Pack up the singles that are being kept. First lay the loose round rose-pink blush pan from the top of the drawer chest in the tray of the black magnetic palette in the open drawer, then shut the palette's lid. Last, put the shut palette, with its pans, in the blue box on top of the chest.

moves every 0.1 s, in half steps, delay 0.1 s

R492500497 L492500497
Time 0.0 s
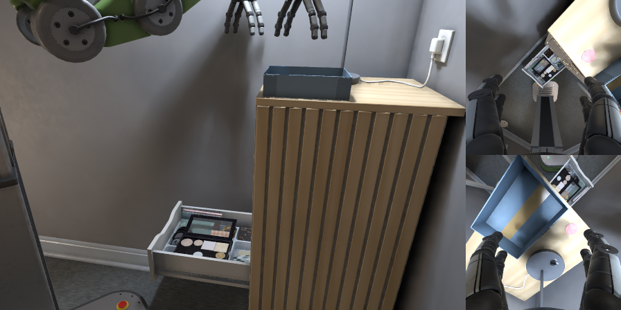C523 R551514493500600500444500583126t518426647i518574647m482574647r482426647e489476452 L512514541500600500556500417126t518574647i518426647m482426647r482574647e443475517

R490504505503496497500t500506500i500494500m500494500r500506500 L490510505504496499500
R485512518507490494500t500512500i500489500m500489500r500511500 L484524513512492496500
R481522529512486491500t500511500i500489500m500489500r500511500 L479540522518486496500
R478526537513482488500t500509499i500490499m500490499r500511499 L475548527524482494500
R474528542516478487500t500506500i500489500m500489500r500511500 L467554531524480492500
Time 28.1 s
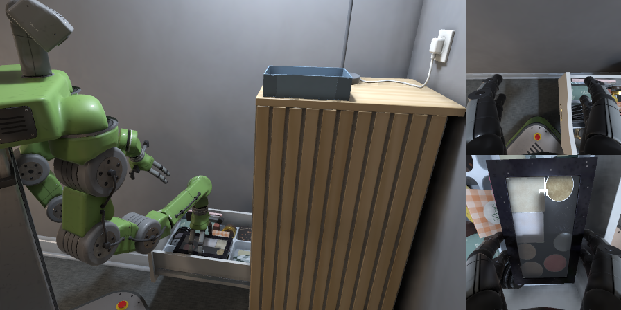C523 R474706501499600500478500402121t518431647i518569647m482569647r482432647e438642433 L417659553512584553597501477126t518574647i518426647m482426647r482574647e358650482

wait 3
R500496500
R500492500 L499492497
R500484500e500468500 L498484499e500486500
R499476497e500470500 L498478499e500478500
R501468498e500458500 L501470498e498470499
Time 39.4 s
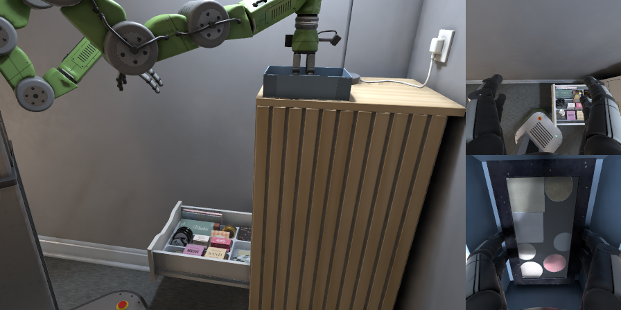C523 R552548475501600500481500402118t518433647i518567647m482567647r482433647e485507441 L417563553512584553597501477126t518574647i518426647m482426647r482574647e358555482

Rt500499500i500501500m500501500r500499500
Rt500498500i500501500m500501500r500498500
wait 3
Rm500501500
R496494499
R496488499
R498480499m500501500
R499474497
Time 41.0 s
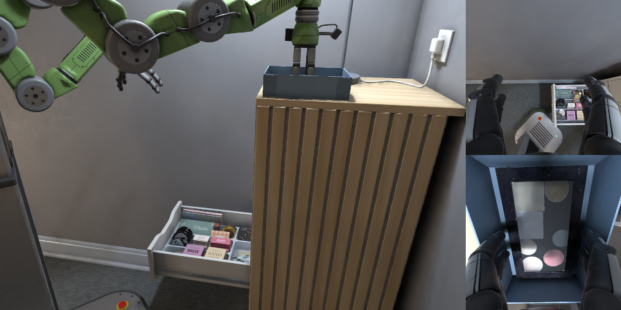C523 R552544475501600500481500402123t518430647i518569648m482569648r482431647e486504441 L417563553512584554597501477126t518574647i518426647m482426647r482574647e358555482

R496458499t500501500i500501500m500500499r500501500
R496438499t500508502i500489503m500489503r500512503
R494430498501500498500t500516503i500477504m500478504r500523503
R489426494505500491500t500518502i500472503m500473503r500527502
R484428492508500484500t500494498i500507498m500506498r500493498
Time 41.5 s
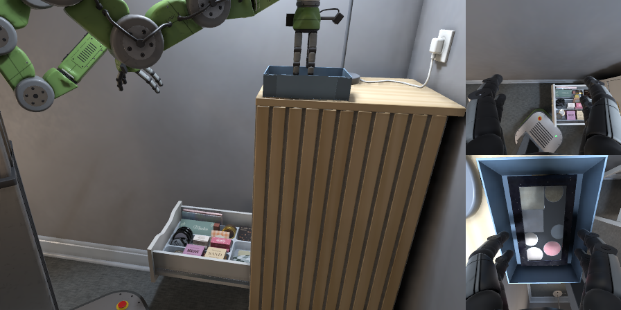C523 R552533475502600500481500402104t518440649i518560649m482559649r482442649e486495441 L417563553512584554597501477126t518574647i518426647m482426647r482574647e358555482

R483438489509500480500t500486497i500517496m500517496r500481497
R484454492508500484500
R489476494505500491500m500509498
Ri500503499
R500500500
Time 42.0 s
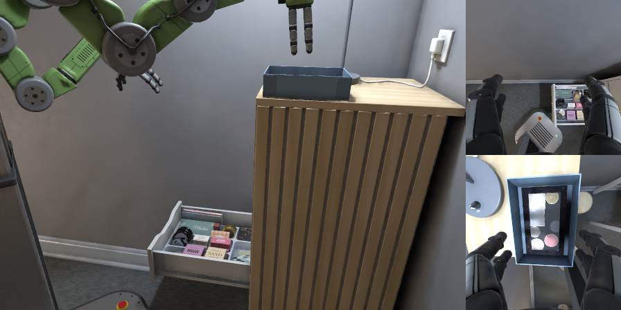C523 R549519474515599507482510402117t518433646i518566647m482566647r482434647e479494438 L417563553512584554597501477126t518574647i518426647m482426647r482574647e358555482

hold
hold
hold
hold
hold
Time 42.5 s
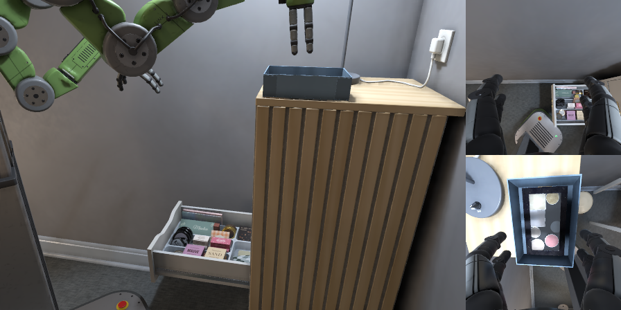C523 R549519474515599507482510402118t518432646i518567647m482567647r482433647e479494438 L417563553512584553597501477126t518574647i518426647m482426647r482574647e358555482

hold
hold
hold
hold
hold
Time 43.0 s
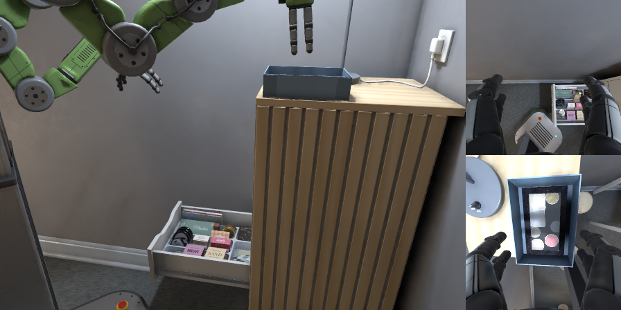C523 R549519474515599507482510402118t518432646i518567647m482567647r482433647e480494438 L417563553512584553597501477126t518574647i518426647m482426647r482574647e358555482

hold
hold
hold
hold
hold
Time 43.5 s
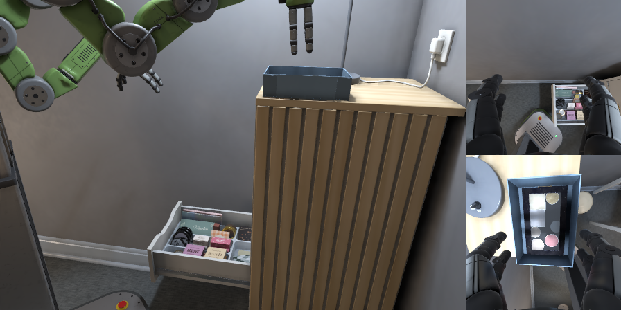C523 R549519474515599507482510402118t518432646i518567647m482567647r482433647e479494438 L417563553512584554597501477126t518574647i518426647m482426647r482574647e358555482

done
